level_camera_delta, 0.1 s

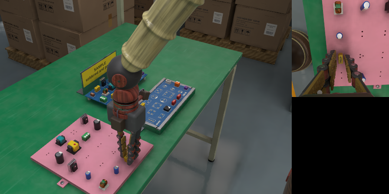R -44 621 558, 0 100 0, -85 0 53, 20. Camera 659, 1 60 80, 100 -1 0

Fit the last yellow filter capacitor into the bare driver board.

R500500500500500500489
